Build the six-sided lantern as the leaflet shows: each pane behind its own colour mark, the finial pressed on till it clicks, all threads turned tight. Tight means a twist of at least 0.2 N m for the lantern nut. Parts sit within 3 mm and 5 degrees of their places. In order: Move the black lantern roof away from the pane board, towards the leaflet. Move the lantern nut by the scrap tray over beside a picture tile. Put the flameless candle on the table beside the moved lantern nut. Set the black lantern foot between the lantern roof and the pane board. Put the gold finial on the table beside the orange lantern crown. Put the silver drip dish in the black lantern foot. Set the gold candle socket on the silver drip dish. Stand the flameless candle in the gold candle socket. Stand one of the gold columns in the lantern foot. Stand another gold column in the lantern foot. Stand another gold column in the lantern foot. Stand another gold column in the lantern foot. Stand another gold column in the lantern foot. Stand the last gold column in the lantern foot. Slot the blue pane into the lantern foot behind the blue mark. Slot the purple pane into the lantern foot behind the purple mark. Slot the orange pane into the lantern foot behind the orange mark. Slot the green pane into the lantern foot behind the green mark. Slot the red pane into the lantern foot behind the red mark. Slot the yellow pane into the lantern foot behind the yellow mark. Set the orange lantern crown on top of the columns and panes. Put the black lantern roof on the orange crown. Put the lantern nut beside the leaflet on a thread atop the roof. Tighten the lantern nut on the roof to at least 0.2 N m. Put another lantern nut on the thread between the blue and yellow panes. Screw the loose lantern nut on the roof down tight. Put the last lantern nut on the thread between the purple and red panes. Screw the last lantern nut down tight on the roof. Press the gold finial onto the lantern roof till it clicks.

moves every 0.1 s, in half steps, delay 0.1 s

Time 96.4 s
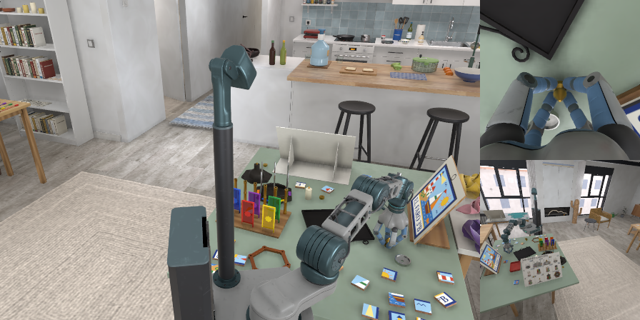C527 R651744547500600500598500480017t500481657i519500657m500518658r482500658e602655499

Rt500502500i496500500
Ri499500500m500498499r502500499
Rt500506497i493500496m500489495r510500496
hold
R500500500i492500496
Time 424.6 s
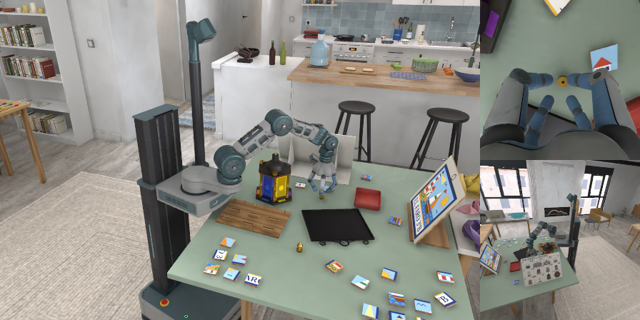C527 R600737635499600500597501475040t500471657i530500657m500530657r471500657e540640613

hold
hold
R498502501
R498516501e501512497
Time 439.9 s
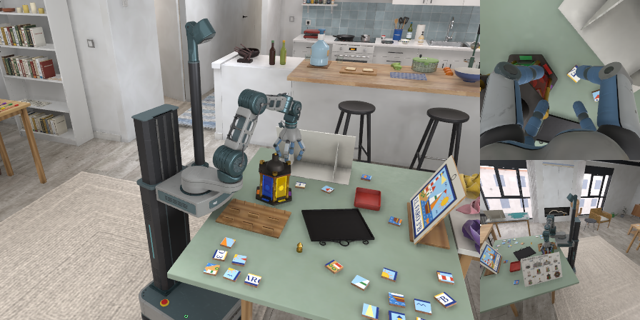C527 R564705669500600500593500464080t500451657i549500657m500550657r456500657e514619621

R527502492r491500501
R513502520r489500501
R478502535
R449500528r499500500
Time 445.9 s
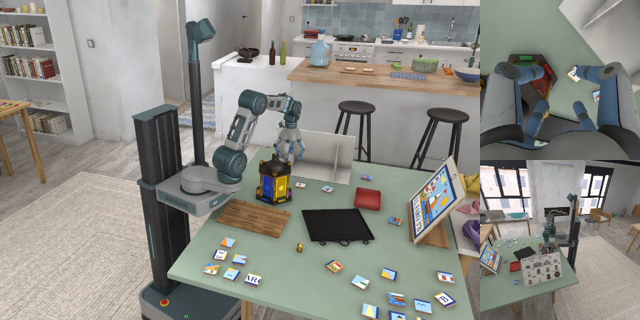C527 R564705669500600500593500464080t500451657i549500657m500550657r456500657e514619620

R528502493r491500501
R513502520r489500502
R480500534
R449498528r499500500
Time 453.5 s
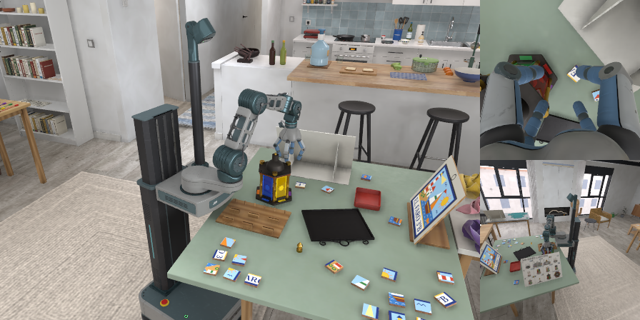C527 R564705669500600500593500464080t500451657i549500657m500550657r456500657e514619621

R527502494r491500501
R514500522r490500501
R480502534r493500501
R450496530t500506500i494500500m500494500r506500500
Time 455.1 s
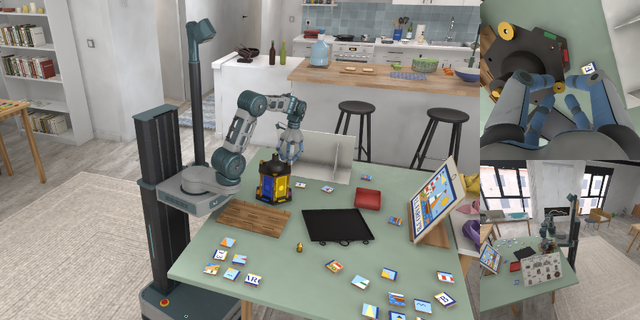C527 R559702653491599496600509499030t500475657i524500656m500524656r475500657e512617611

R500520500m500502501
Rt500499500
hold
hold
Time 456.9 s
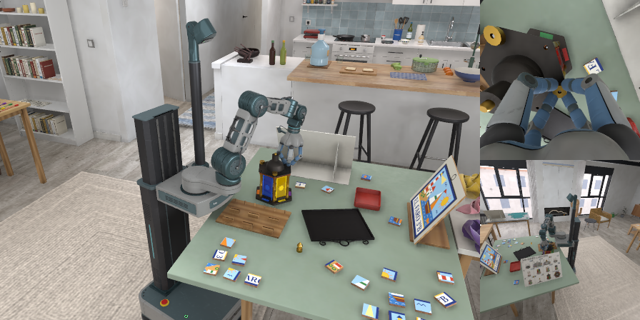C527 R559706653491599496597508476016t500482656i517500657m500517657r482500657e512617612

R497500499495552498500i469500480m500469480r530500481
R497500499495548498500t500519489r531500480
R497500499495544498500t500520489i467500478m500467478r532500479
R497500499496534500500t500512494i480500489m500480489r519500489
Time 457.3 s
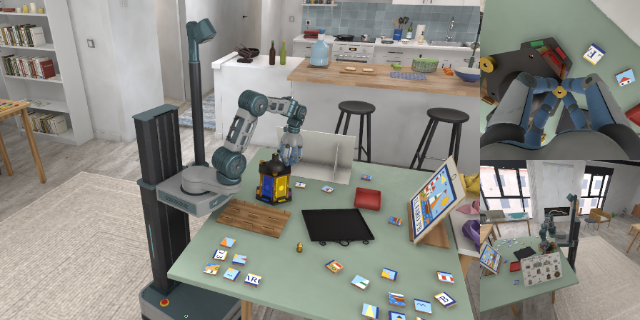C527 R559706653491599496582505442017t500482656i517500657m500518657r481500657e512617613

R497500499498518501500t500501499i498500499m500498499r502500499
Rt500498500i502500500m500502500r498500500
Rt500496500i504500500m500503500r497500500
Rt500496500i504500499m500503499r496500499
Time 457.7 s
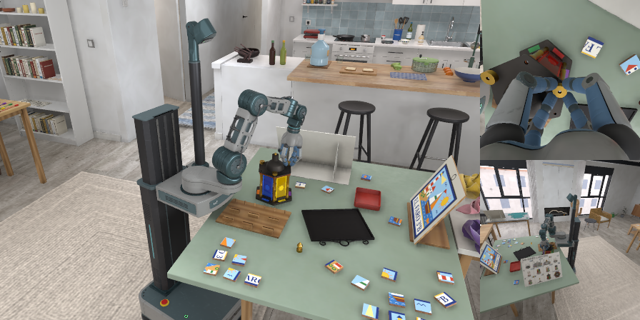C527 R559706653491599496574505433022t500480656i520500658m500521658r479500658e512617613

hold
Rt500499500r498500500
Rt500499500i503500500m500503500r498500500
R500500500503482501500t500499501
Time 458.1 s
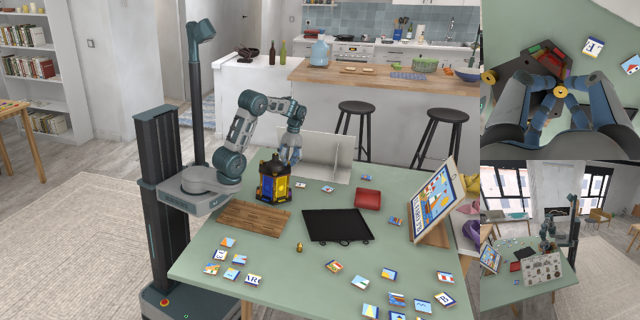C527 R558706653490599496574505433028t500476656i523500657m500523657r476500657e512617613

R500500500505444502500t500498501
R500500500508414502500
R500500500509404504500
R500498500506420503500
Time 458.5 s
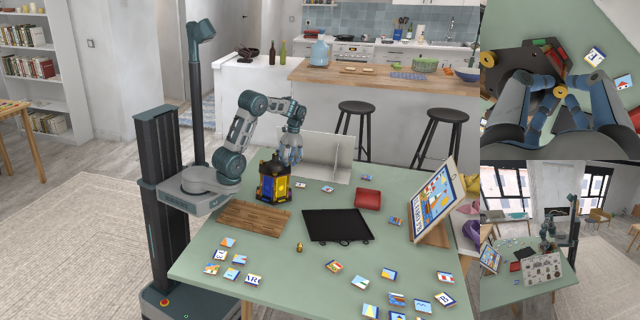C527 R558706653490599496596508473032t500475657i526500657m500526657r474500657e512617612

R500498500504458503500
R500500500
R501500497500500500500
R500500500t500510500i490500500m500490500r509500500
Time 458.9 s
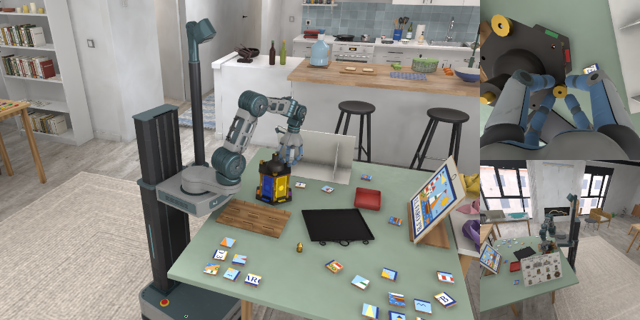C527 R559706653490599496600510500032t500475657i526500657m500526657r474500657e512618612

Rt500504499i494500498m500493498r506500498
Rt500502500i498500500m500498500r502500500
Rt500502500i499500500m500497499r502500500
Rt500512495i484500493m500483492r516500493
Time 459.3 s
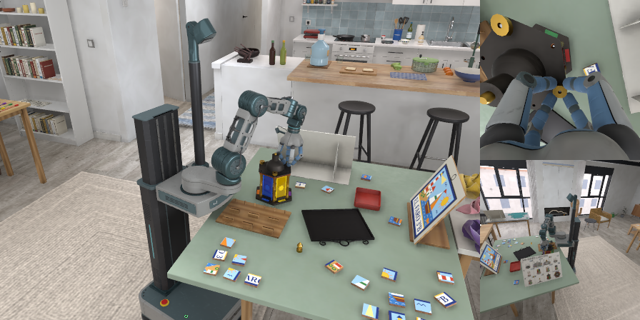C527 R559706653490599496600510500023t500479657i521500657m500521657r478500657e512618612

Rt500520490i471500484m500470483r529500484
Rt500523486i467500478m500465477r534500478
hold
R499498498500510500500
R500498500497532499500
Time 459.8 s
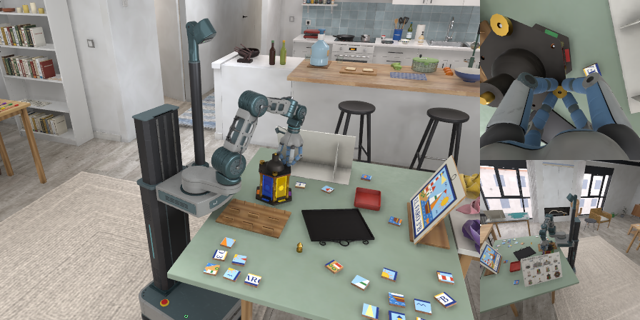C527 R559706653490599496600510499018t500482656i518500656m500519657r481500656e512617612

R500498500495548498500
R500498500495554498500
R499498498495554498500
R499498498495552498500e501502497
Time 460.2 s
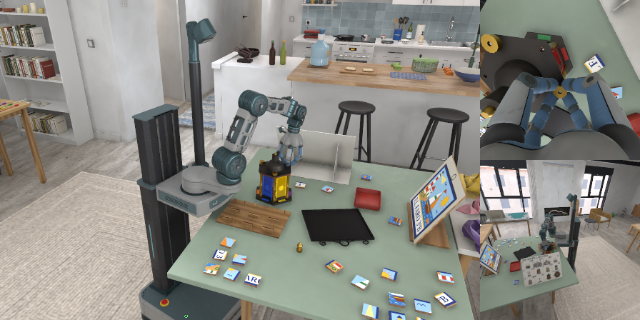C527 R559706653490599496594508466018t500482656i518500656m500519657r481500657e512617613

R499498498495548498500
R499498498496544497500
R499498498497534499500t500512494i481500490m500480489r519500489
R499498498497518499500t500501499i498500499m500498499r502500499
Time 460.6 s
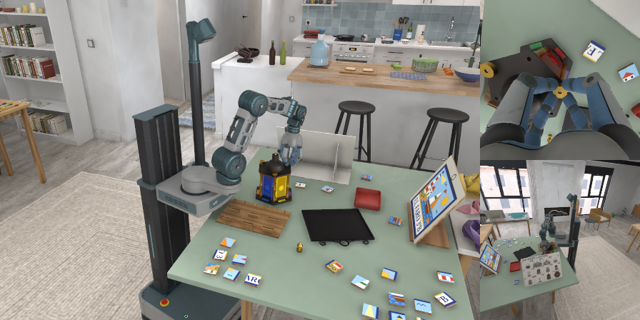C527 R559706653491599496577505437018t500482656i518500656m500519657r481500657e512617612

Rt500498500i502500500m500502500r498500500
Rt500496500i504500500m500504500r496500500
hold
hold
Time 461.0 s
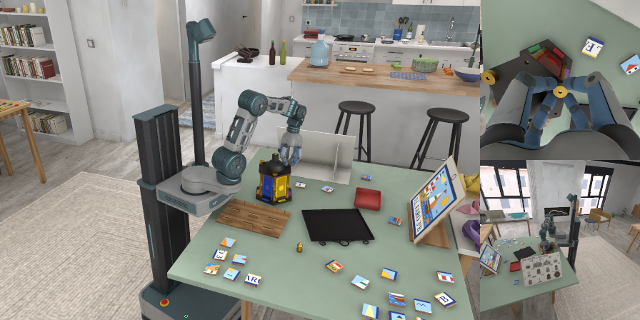C527 R559706653491599496574504433025t500479656i522500657m500522657r478500657e512617613

Rm500501500
hold
R500500500503482501500t500498500i502500500m500501500r499500500
R500500500506444503500m500502500r498500500
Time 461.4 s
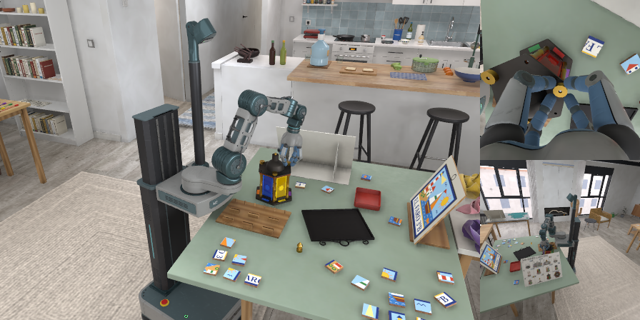C527 R559706653490599496577505437028t500477656i523500656m500524657r476500657e512617613

R500500500509414504500t500498501i503500501
R500500500509404504500t500498501r499500501
R500500500508420502500
R500500500504458503500
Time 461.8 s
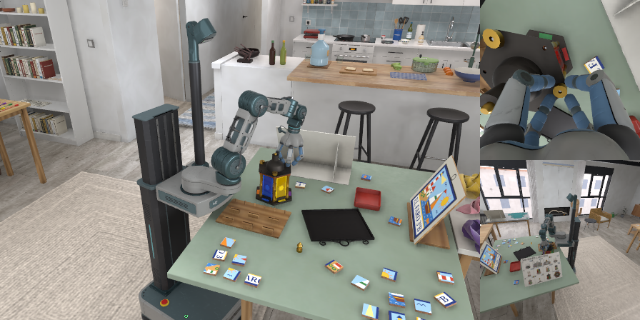C527 R559706653490599496599509495032t500474657i525500657m500525657r474500657e512618612

hold
R498500501500500500500
Rt500510500i490500500m500490500r506500500
hold
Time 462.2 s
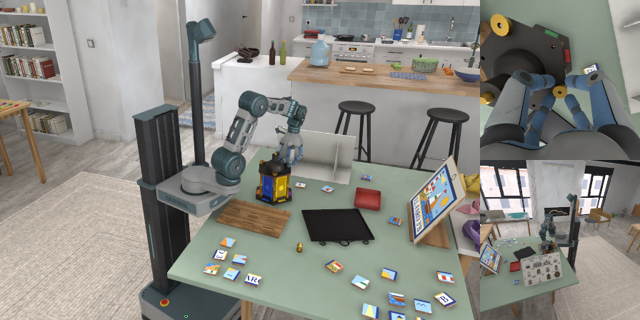C527 R558706653490599496600510500028t500476658i524500657m500524657r476500658e512618612

Rt500505500i495500500m500495500r506500500
Rt500502499m500498499r502500499
Rt500508496i488500494m500487494r512500494
Rt500515492i478500488m500477488r521500488
R500500500499510498500
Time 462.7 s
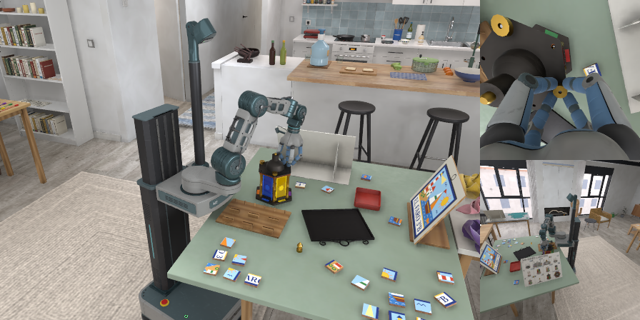C527 R558706653490599496600510500020t500482657i519500657m500520658r480500657e512618612

R500500500497530499500t500515492i478500488m500477487r521500489
R500498500495548498500t500516492i476500486m500475486r523500487
R500498500495554498500t500518490i473500483m500472483r527500484
R500500500495548498500
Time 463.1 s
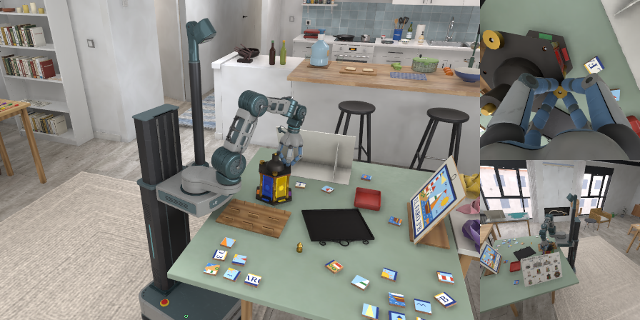C527 R558706653490599496595508471018t500483657i517500657m500519658r481500657e512617613

R499500498497534499500
R499500498497524499500t500518490i473500484
R501500497497520499500
R501500497497518499500
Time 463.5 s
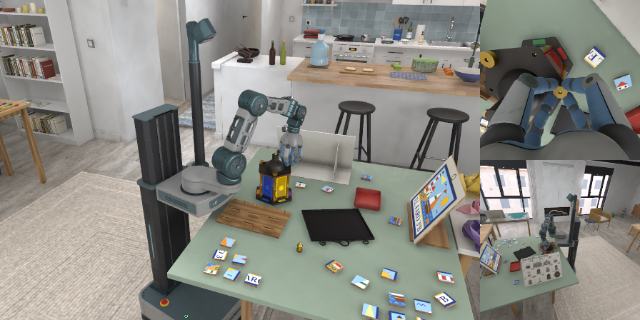C527 R558706653491599496588506453018t500482657i518500657m500520658r480500657e512617613

R499500498497518499500
R499500498498518501500
R499500498498518501500
R499500498497516499500
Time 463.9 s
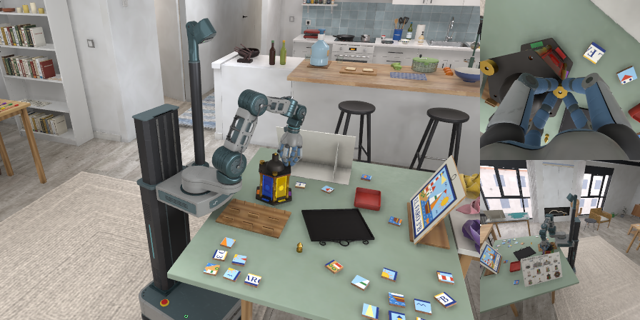C527 R559706653490599496582506443019t500482657i518500657m500520658r480500657e512617613

R499500498497516499500
R499500498500496500500
hold
hold
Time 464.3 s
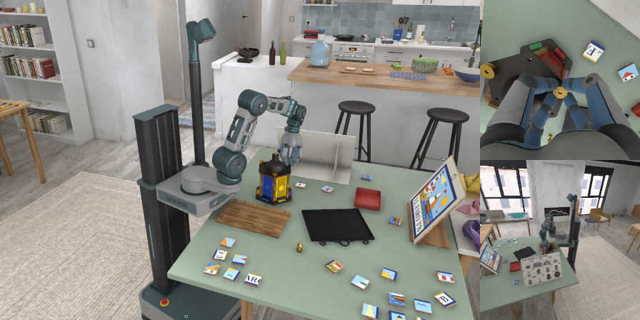C527 R558706653491600496583505444019t500483657i518500657m500520658r480500657e512617613

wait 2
Rt500511494i483500491m500481490r518500490
Rt500502499i497500499m500497499r503500499
Rt500498500i502500500m500502500r498500500
Rt500496500i504500500m500504500r496500500
Rt500494500i506500500m500505500r494500500
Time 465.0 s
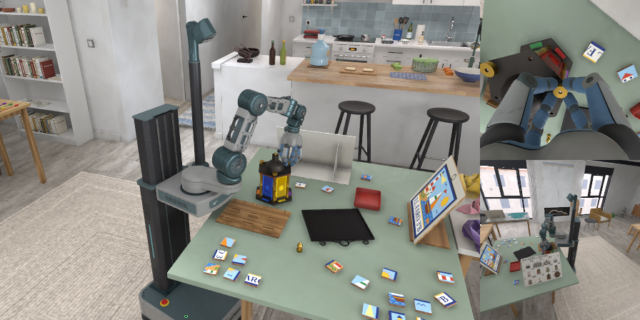C527 R558706653491599496582505443023t500480657i521500658m500523658r478500658e512617613

R500500500t500494500i506500499m500504499
Rm500502499r498500499
Ri501500500
R500496500502498499500m500499500r501500500
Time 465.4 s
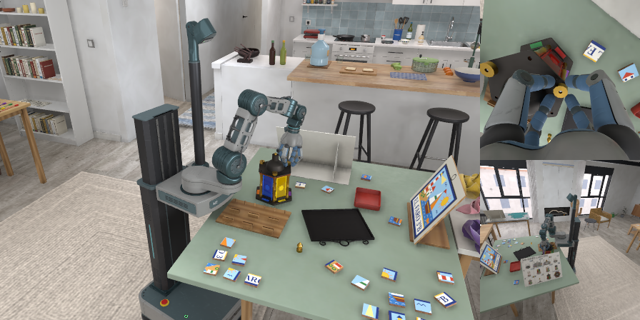C527 R558706653491599496582505443033t500474657i526500657m500527658r474500657e512617613

R500490500503490494500
R499486498506484490500
R498484496507484487500
R498478496506486490500
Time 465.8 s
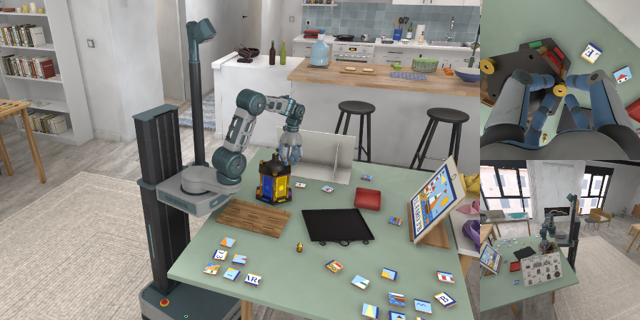C527 R559704653496600498586503450033t500474657i526500657m500526658r474500658e508615610

R499458498
R500434500
R500410500
R501400493t500498500i503500500m500503500r497500500
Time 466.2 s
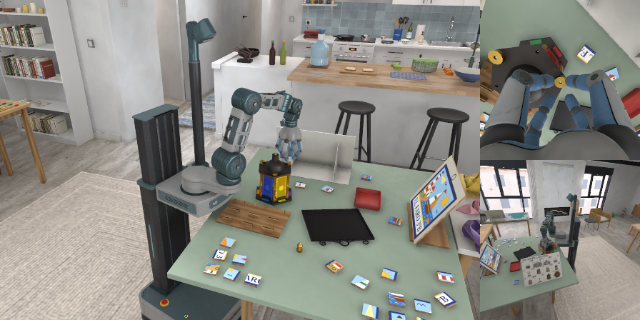C527 R559693653500600500589500454033t500474657i526500657m500526658r474500658e504613607

R499412478
R500442459
R500480434
R500514413500502500500
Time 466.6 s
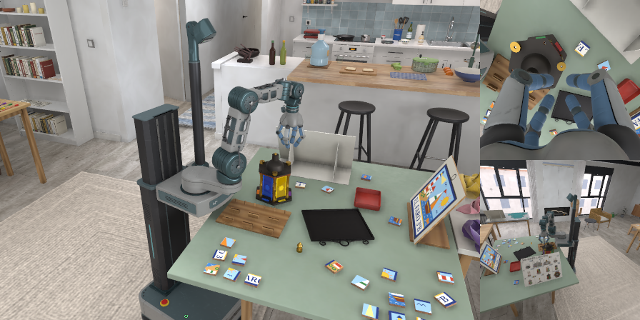C527 R559677647500600500589500454037t500472657i528500657m500528658r472500658e500611602

R499536402500504500500
R497548399498504501500
R498550398498504501500
R499552400500504500500
